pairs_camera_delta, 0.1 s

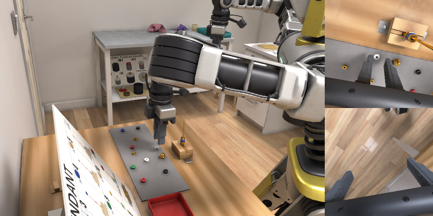R 210 -207 1130, -4 90 44, -26 41 -87, 110. L -9 90 867, -4 90 43, 38 41 -83, 23. Base. Camera 506, 4 -90 -44

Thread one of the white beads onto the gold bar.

R: position x=+0 y=+0 z=+0 | L: position x=-6 y=+2 z=+2 rotation rx=+0.1 ry=-0.1 rz=+0.2 | base forward=+0 left=+0 turn_left=+0.0
